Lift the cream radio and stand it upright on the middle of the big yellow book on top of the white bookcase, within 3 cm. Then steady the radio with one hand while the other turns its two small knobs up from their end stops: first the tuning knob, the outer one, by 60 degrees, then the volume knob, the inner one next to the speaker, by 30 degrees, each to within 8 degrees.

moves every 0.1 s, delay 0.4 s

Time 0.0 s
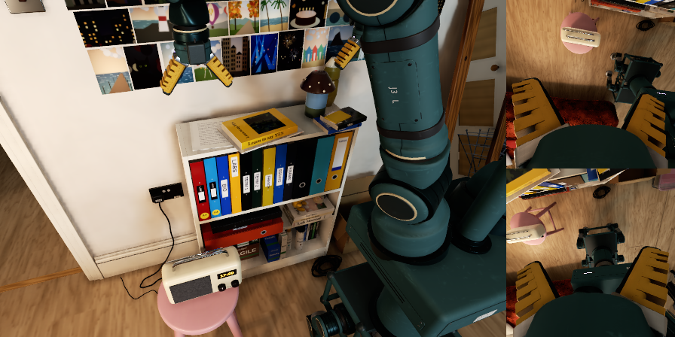C538 R578575460500600500595500530087e648509415 L474566400500600500595500531087e540508348

hold
L500507500500498500500
L499517499500494500500
L498530499500489500500
L498543499500485500500
L499550498500483500500
L498550498500482500500
L498550498500482500500
L498551498500482500463
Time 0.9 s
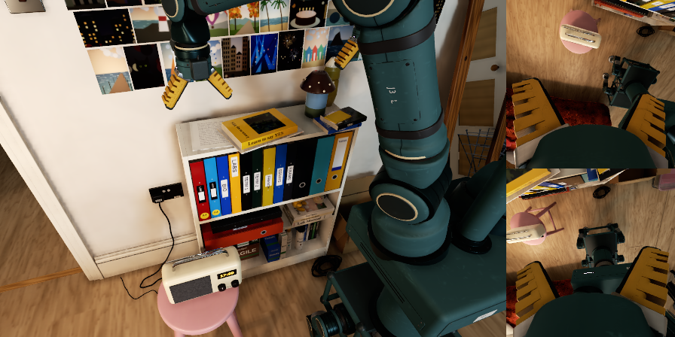C538 R578575460500600500595500530087e648509415 L473576399500600500591500542087e539509349

L498551498500482501500
L498549499500482501500
L498549499501482500500
L499550498501482500500
L498549498500483501500
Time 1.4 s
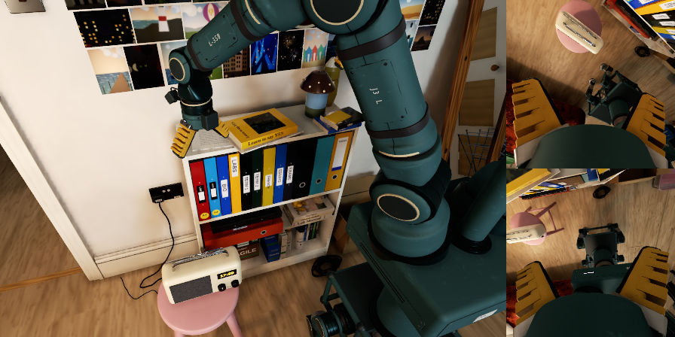C538 R578575460500600500595500530087e648509415 L472604398501600500571500570087e532512354

L499550499500482501500
L498550499500482500500
L498550498500483500500
L498550498500482500500
L499550498500482501500
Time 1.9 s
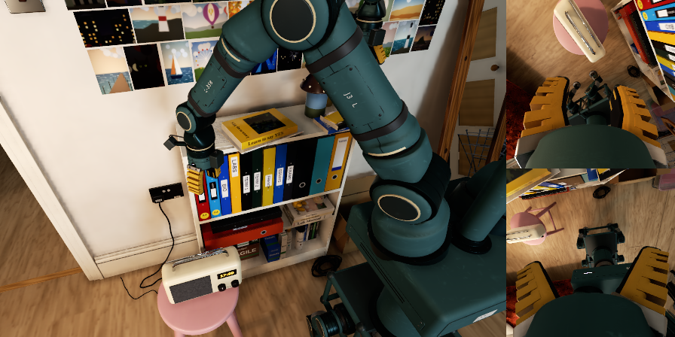C538 R578575460500600500595500530087e648509415 L471635397500600500540500592051e518523366

L498550498500482501500
L498549499501482500500
L498549499501483500500
L498550498500483501500
L498544499500484501500
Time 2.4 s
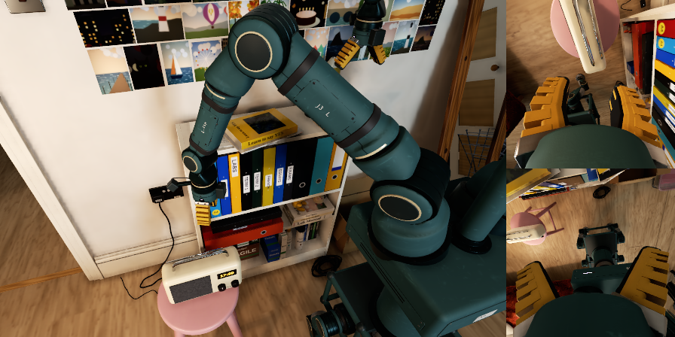C538 R578575460500600500595500530087e648509415 L470663397500600499506501600051e505540378

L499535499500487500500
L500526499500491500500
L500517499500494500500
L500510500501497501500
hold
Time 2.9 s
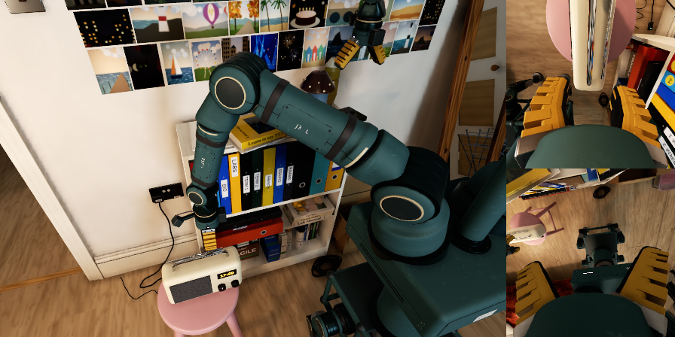C538 R578575460500600500595500530087e648509415 L469686396500600500478500597051e498557384

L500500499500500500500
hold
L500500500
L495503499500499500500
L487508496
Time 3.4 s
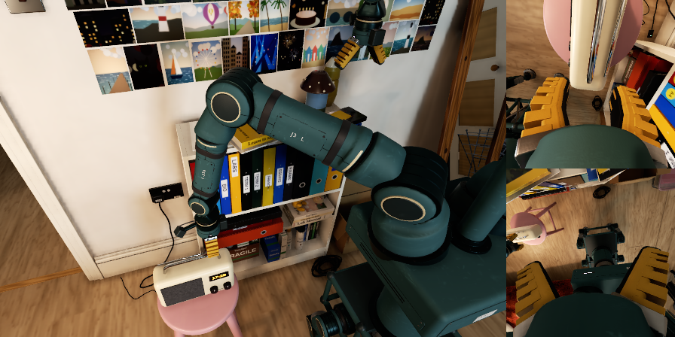C538 R578575460500600500595500530087e648509415 L469693396500600500470500595051e495564386

L478513492500499500500
L472516490500499500500
L473522491500499500500
L477528492
L483527494
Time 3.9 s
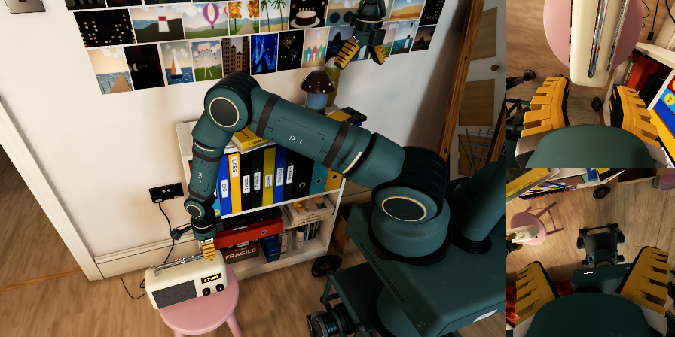C538 R578575460500600500595500530087e648509415 L465696394500600500469500595051e494567385

L489521496
L495513498
hold
hold
L500500500500500500460
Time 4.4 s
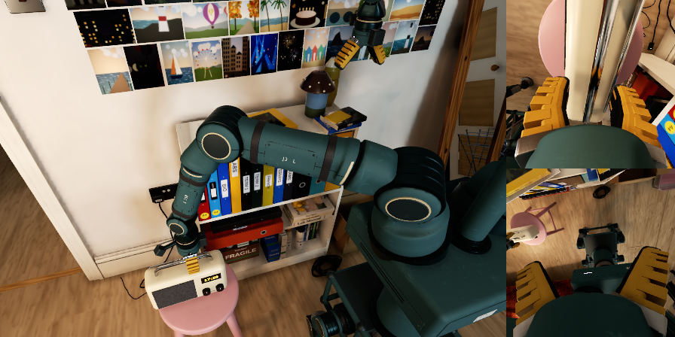C538 R578575460500600500595500530087e648509415 L452709390500600500468500595051e488585380

L500500500500500500460
L500500500500500500460
hold
hold
L500500500500500500467
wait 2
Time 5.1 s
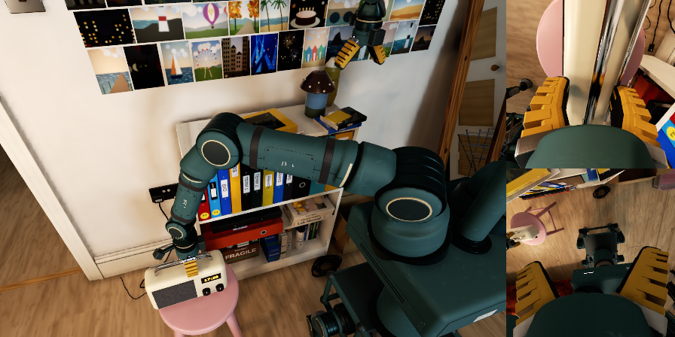C538 R578575460500600500595500530087e648509415 L452711390500600500468500595050e488586380

hold
hold
hold
hold
hold
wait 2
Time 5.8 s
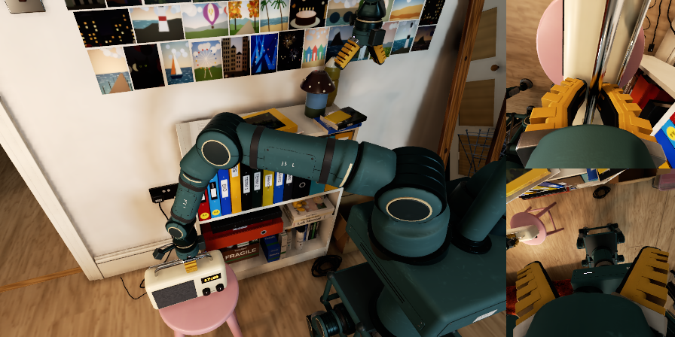C538 R578575460500600500595500530087e648509415 L452711390500600500468500595013e488586380

hold
L500500500500500500521
hold
hold
hold
hold
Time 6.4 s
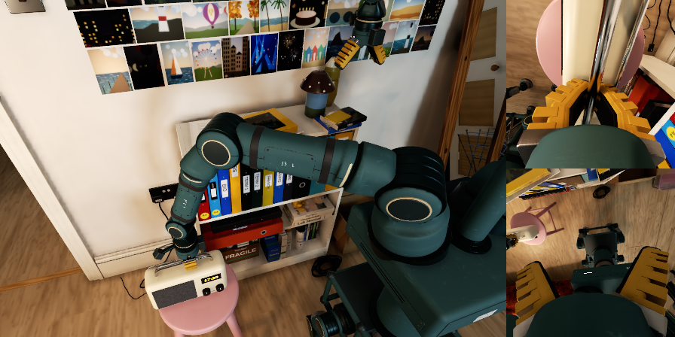C538 R578575460500600500595500530087e648509415 L452711390500600500468500595000e488586380

hold
hold
hold
L495499498
L491499496
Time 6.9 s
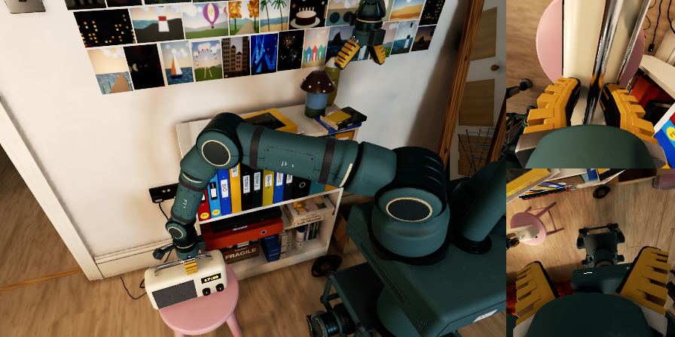C538 R578575460500600500595500530087e648509415 L452711390500600500468500595028e488586380

L491499496
L492499497
L495499498
hold
hold
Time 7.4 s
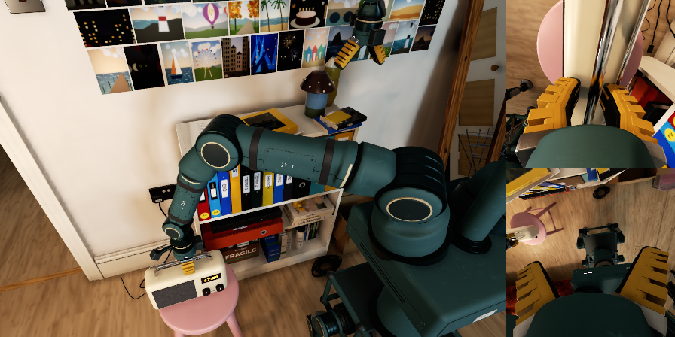C538 R578575460500600500595500530087e648509415 L449710389500600500468500595028e488587379

L500500500500500500471
hold
hold
hold
hold
hold
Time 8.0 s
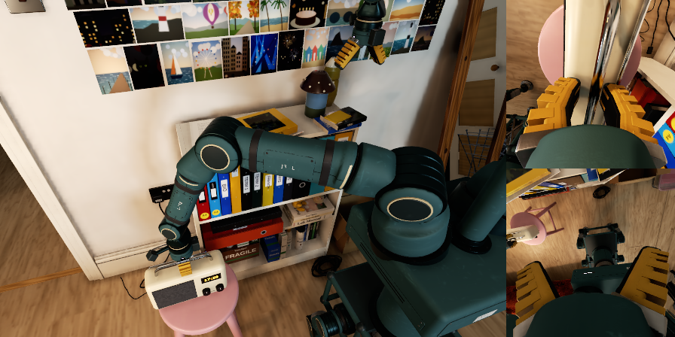C538 R578575460500600500595500530087e648509415 L448710388500600500468500595028e488587378

L500498500
hold
hold
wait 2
L500497500
hold
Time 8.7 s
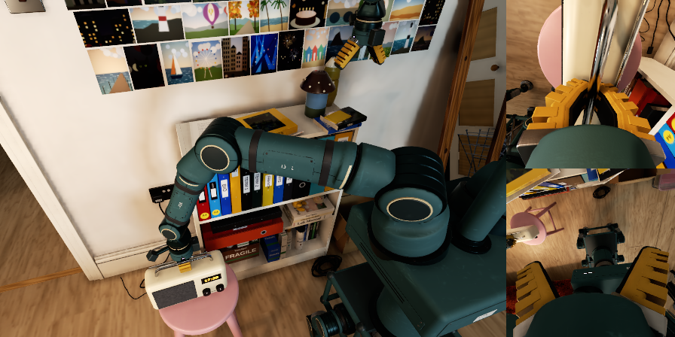C538 R578575460500600500595500530087e648509415 L448710388500600500468500595000e488588378

hold
R500503499502497498500 L500490500
R499506498505494496500 L500482500
R498510496508492495500 L499471501
R498513495510489493500 L500458500e504462495
R498513496511488492500 L500450500
R497514496511488492500 L501445501
R496514497511488493500 L503446504
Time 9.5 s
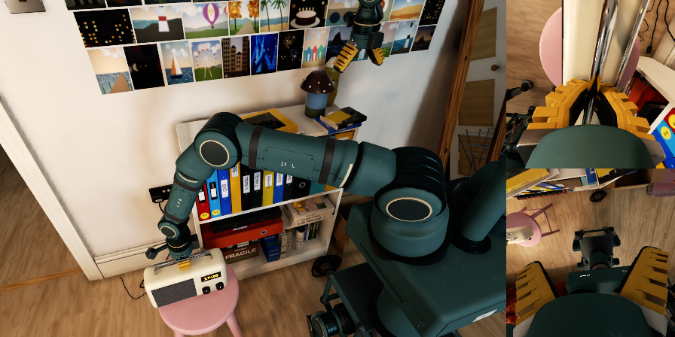C538 R578577459504600505593494536087e647509415 L448706388500600500468500595000e488585378

R496514497511487492500 L504445507
R496513497511488492500 L506447510
R496514497511488492500 L508446512500499500500
R496514498510488492500 L510448514500498500500
R496513499511488492500 L509448515
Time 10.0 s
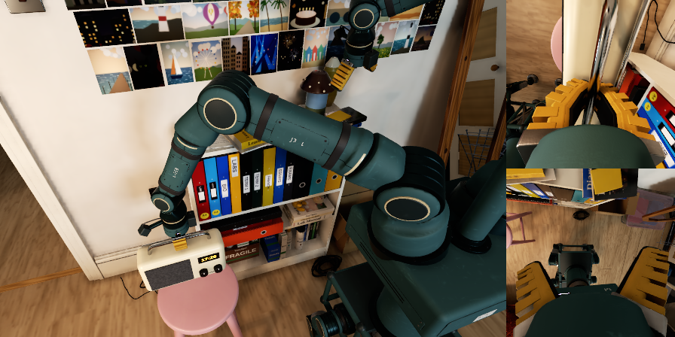C538 R575586457515594530579470554087e640509411 L449677390500600500468500595000e494558376

R495513499511488493500 L509449515500498500500
R494513499511488493500 L510448515
R494513500511488492500 L510448516499498500500
R494513501511487492500 L510447516500498500500
R494513501511487492500 L510448516500498500500
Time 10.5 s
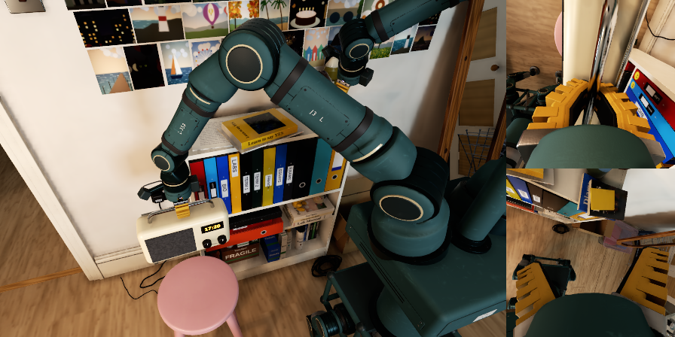C538 R573593456520584550561449561087e634510408 L453652396500600500466500594000e504541377

R494513501511488492500 L510448515500498500500
R493513502511488493500 L510448516
R493513502510488493460 L510448517500498500500
R493512502510488492460 L512450520
R493512503511488492460 L514453523500498500500
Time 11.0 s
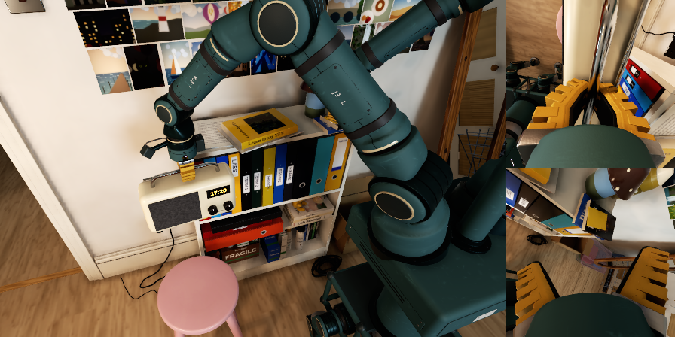C538 R569600457517569571536429560087e624512404 L459625405500600500462500592000e517526374

R492512503511487492500 L518457529500498500500
R493512504511487492463 L520462532500498500500
R492512505511487493500 L523468537
R492511505511488493500 L524475540500498500500
R492511505511488492500 L527482543500498499500
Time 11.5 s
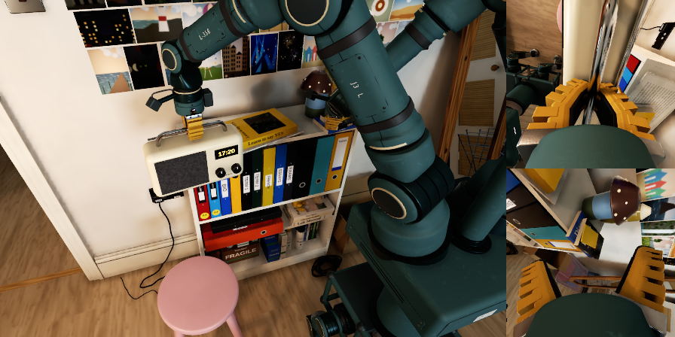C538 R565607458508551586512414550074e614517400 L465600416500600500458500591000e527517369

R492510506511488492500 L528488544500499499500
R492510506511488492500 L528494544500499500500e502506521
R492510506511487492500 L528498545500498500500
R492510506511487492500 L527500544500498500500
R491510506511488492500 L528500545501498500500
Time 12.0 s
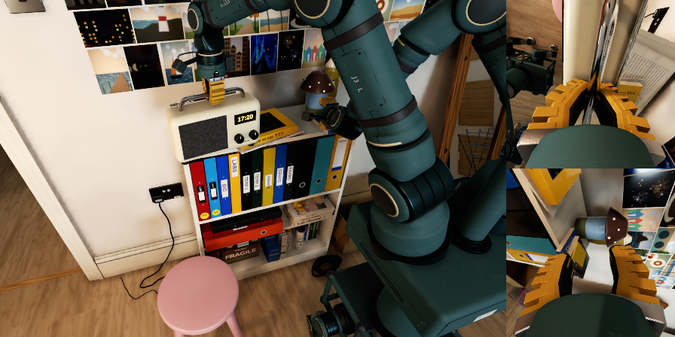C538 R560613461492532594489406531047e603524397 L478587437500600500455500589000e531515374

R491510507511488492500 L529499545501498500500
R491509507511487493500 L527499544
R492509506511487493500 L527500543
R492510506510488493500 L527500542500500500500
R493508505509490494500 L523499536
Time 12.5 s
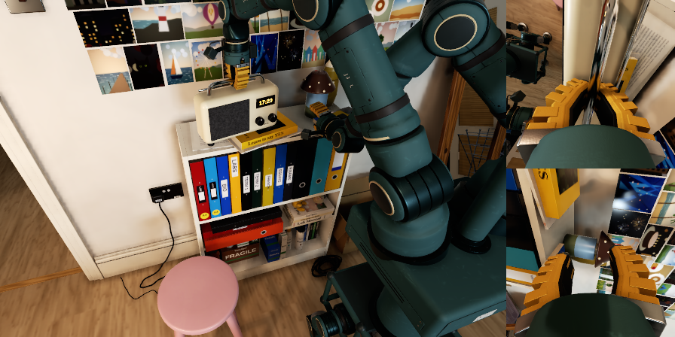C538 R554620465471513595467406503047e592535396 L495588464500600500451500587000e534521392

R495506504507492495500 L518498528
R496504502505494496500e493511498 L512498519
R498502501503497498500 L508497512
R499501499502498499500 L505497505
hold
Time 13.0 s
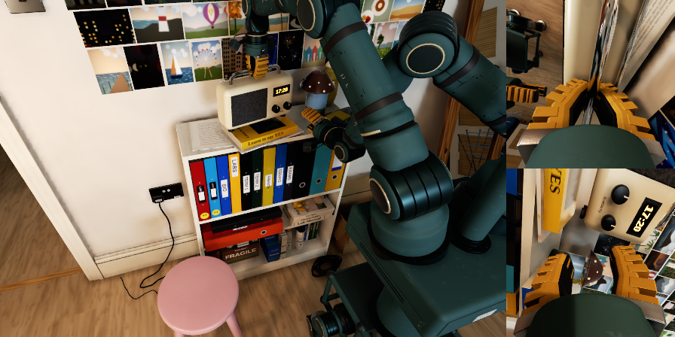C538 R550624468454502589458411481047e586543397 L507590484500600499451501587000e538528406

hold
L500496499
hold
hold
hold
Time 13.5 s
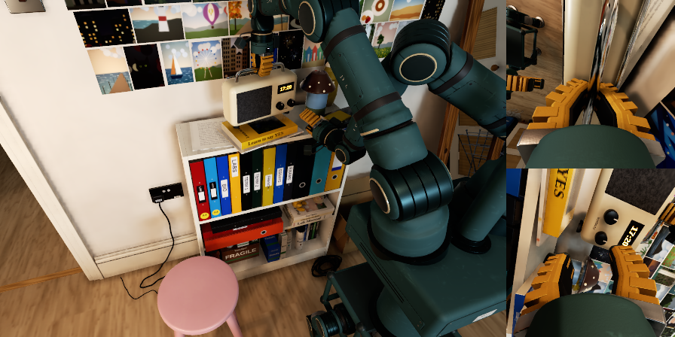C538 R549625469450500587457413475047e584547397 L510590489500600500451500587000e540531411

L500497499
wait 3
R497499505 L501502499
R493500512 L501508499
R490501517 L500510500
R489501519 L500508500
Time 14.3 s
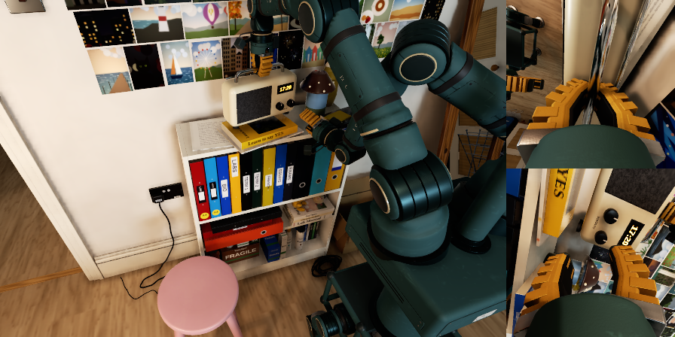C538 R549625469450500587457413475047e584547397 L510590489500600500451500587000e540531411

R491500517500501500500 L501504499
R493500512 L501504499500500500521
R496499505
R499500501 L500501499
hold
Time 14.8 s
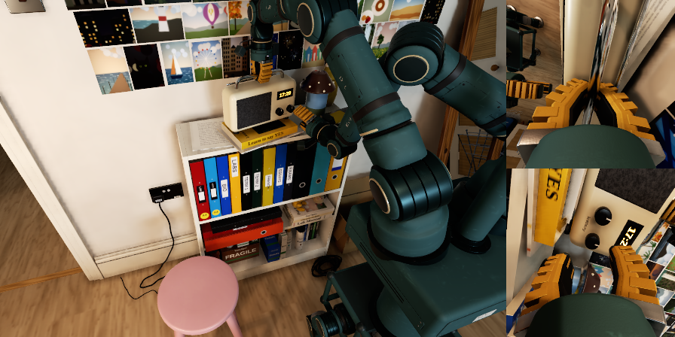C538 R545626477450500587457413475047e583549401 L510596489500600500451500587000e539532411

hold
hold
hold
hold
hold
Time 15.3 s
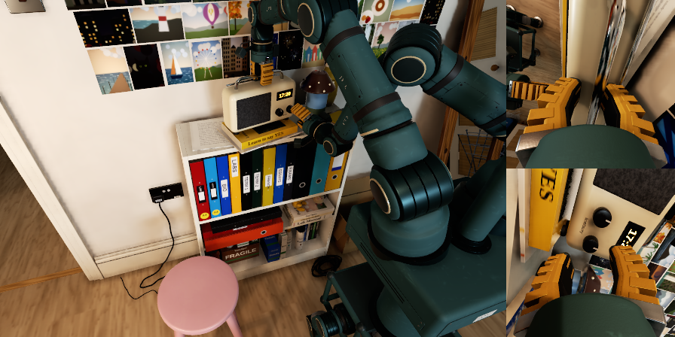C538 R543626479451500587457413475047e583550403 L510597489500600500451500587028e539532411

hold
L500501500
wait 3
R498500505 L499496502
R495500509 L498493503
R493500513 L498492503
R492500514 L499492502500500500471
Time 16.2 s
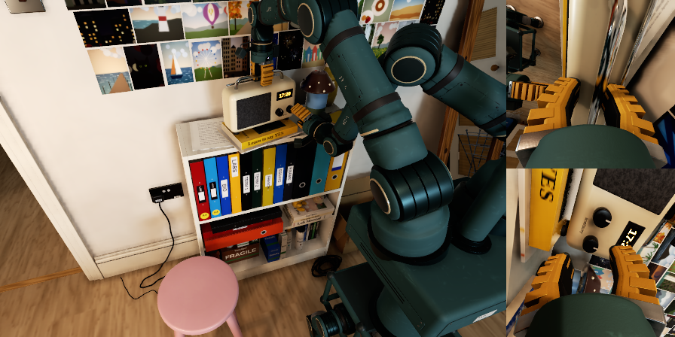C538 R543626479451500587457413475047e583550403 L510597489500600500451500587028e539532411

R492500514e499505506
R492499514e499505505 L500499501
R494499511e500504505
R497500507e500503504
R498500504e500501502
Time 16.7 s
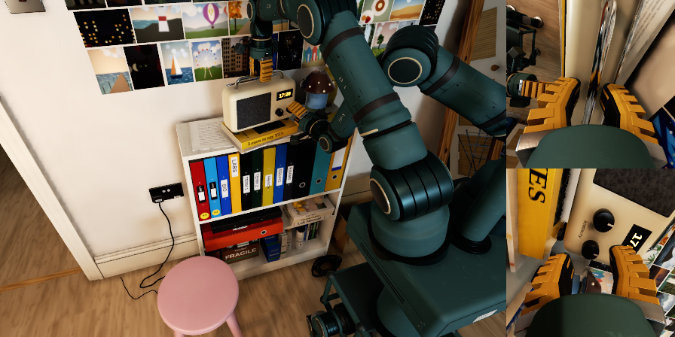C538 R540626484451500587457413476047e583552406 L509594490500600500451500587028e539533412

Re500500501
hold
R500500499500500500468
hold
R500500500
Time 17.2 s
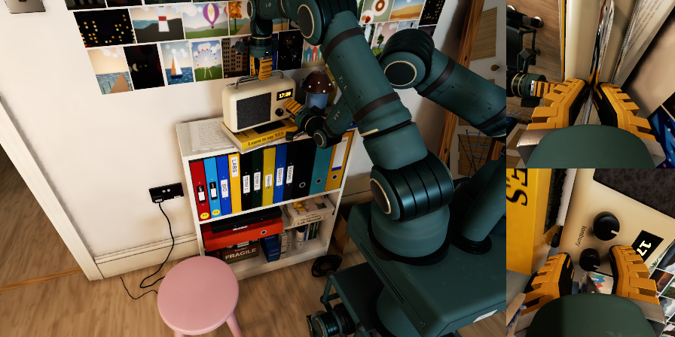C538 R537625489451500587457413475047e583554408 L509593490500600500451500587009e539533412

hold
hold
hold
R499500501499500501500
R499500501497500506500
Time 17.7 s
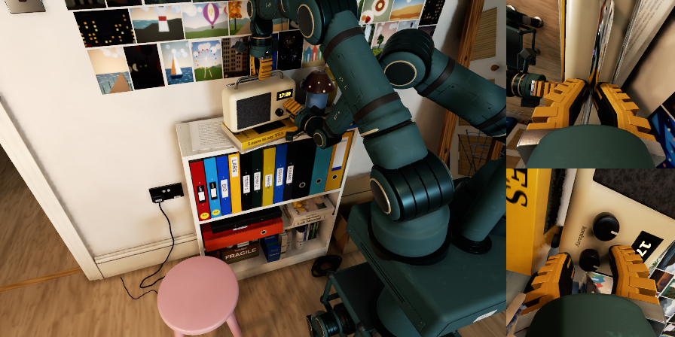C538 R537625489451500587457413475039e583554408 L509593490500600500451500587009e539533412

R499500501494500512500
R499500501490500518500
R499500501487499522500
R499500501486499524500e510495516
R499500501486500524500
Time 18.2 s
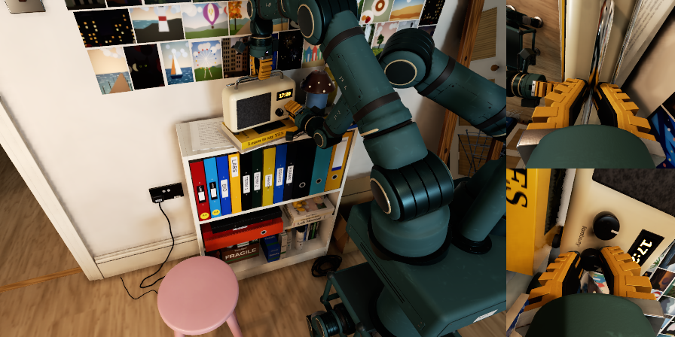C538 R538626489451500587462410478022e584553410 L509593490500600500451500587009e539533412

R499500501486500525500
R499500501486500525500 L500502500500500500500
R499500501486500525500
R499500501487500524500
R499500501490500518500
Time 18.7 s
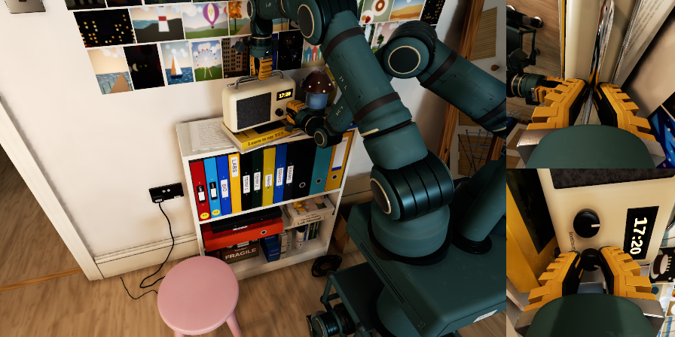C538 R538626489451500587503400502022e589551419 L509593490500600500451500587009e539533412

R499500501493500512526
R499500500496500506500
hold
hold
hold
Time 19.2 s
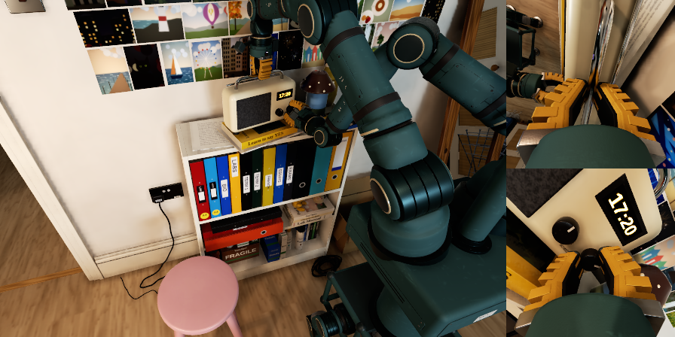C538 R538626489451500587539411522022e594550426 L509593490500600500451500587009e539533412

R500500501
hold
hold
hold
hold
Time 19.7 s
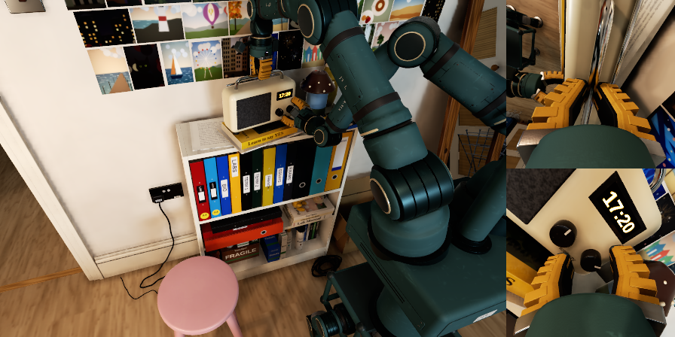C538 R537626489451500587544414525047e595550427 L509593490500600500451500587009e539533412

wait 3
R503501495502500497500
R505501489504500494500e495497490
R503500487506500489500e492497485
R499500489508500486500e491498483
R494500491509500485500
R491500493509500484500
R490500494509500484500
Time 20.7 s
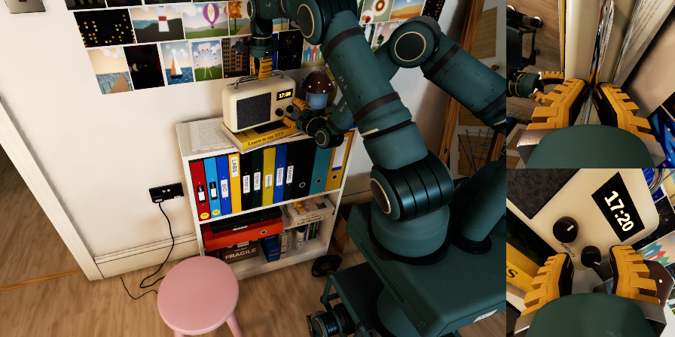C538 R539626486451500587538410521047e593549423 L509593490500600500451500587009e539533412

R489500494509500484500
R489500494509500484500
R488500494509500484500
R489500498509501484500
R490501503508501485500
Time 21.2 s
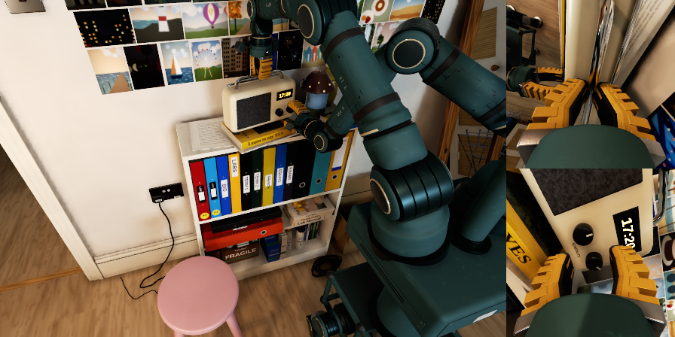C538 R536625482450500587512401507047e589550416 L509593490500600500451500587009e539533412

R490500508505500490500
R492500511502500496500
R495500508501500499500
hold
hold
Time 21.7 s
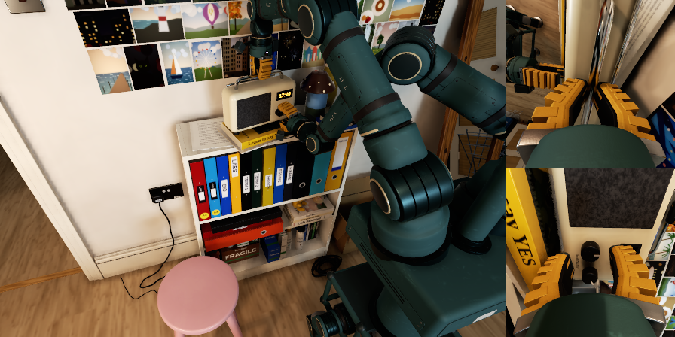C538 R529626481451500587480403489047e584553409 L509593490500600500451500587009e539533412

hold
R500500500500500500468
hold
hold
hold
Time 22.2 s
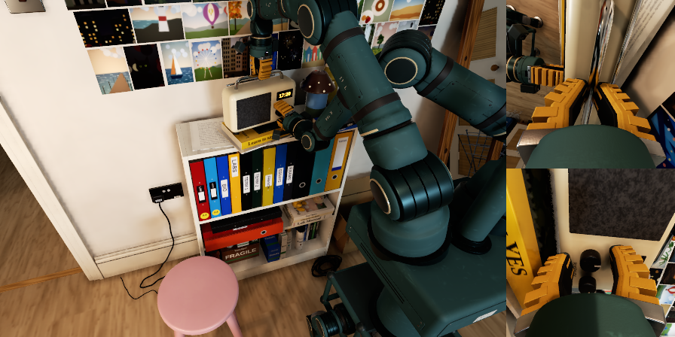C538 R527625484451500587478403487047e583554410 L509593490500600500451500587009e539533412

hold
hold
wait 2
R500500501498500502500
R500500501496500507500
R500500501493500512500
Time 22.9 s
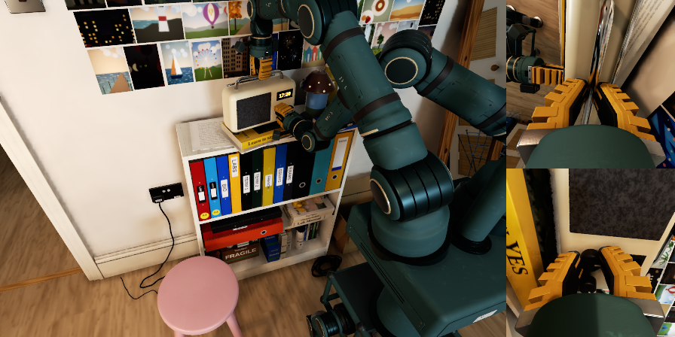C538 R527626484451500587478403487022e583554410 L509593490500600500451500587009e539533412

R499500501490500517500e504498509
R499500501489500520500
R499500501489500520500
R499500501491500517500
R499500501493500512500
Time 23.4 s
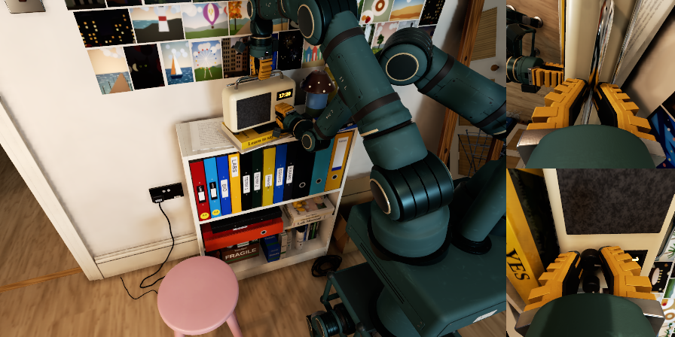C538 R527626484451500587495400498022e585553413 L509593490500600500451500587009e539533412

R499500501496499507526
R499500501498499503500
hold
R499500500500500500500
hold
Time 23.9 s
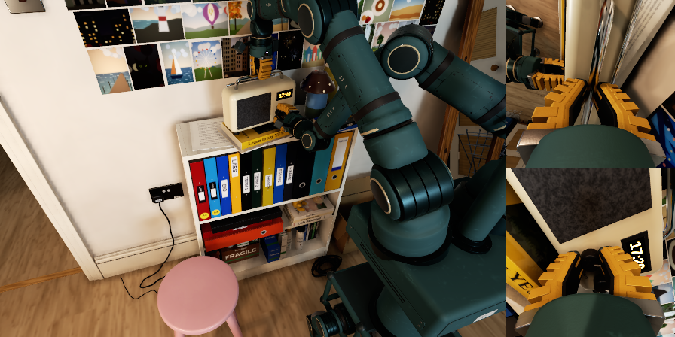C538 R527626484451500587521403512022e587553417 L509593490500600500451500587009e539533412

hold
hold
hold
hold
hold
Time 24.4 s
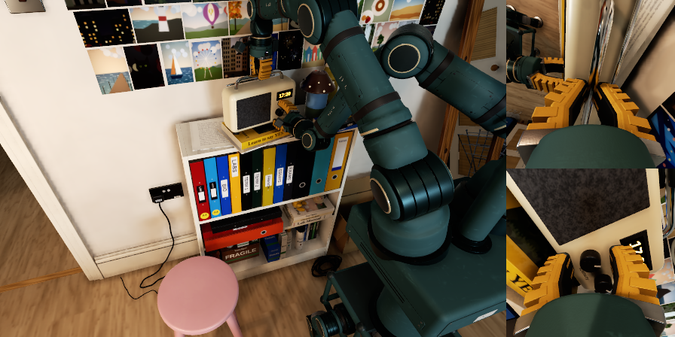C538 R527625484450500587523404513047e588553418 L509593490500600500451500587009e539533412

L500502500500500500540
L500502500500500500540
L500502500500500500540
L500502500500500500540
L500501500500500500539
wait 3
R502500497 L500496500
R505500492 L500490500
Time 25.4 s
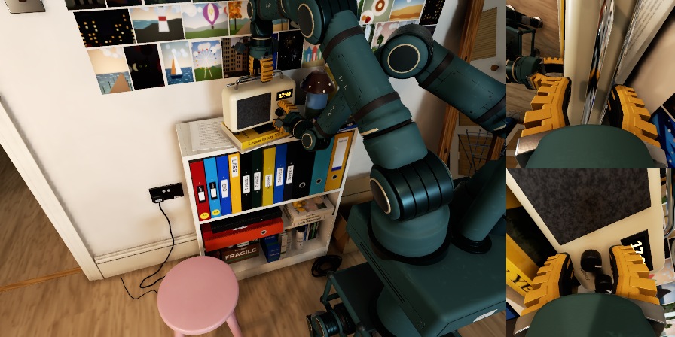C538 R527626484450500587523404513047e588553418 L509593490500600500451500587051e539533412

R511500484 L500480500
R518500475 L500469500
R524500473 L500463500
R528500475 L500462500
R526500478e502491490 L500466500
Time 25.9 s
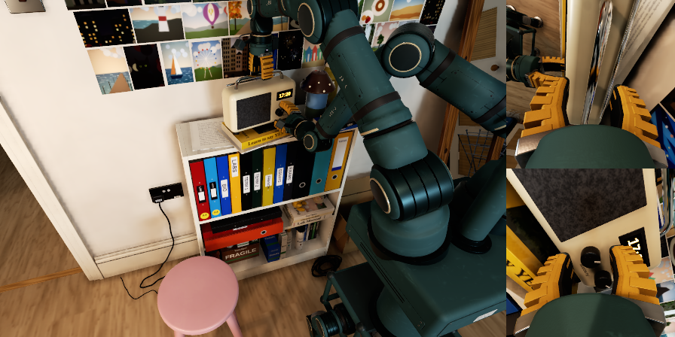C538 R529625481450500587523404513047e588552418 L509590490500600500451500587051e540532412

R520500484e500494491 L500475500
R513501490 L500484500
R506500497
R501500500 L500500500
hold
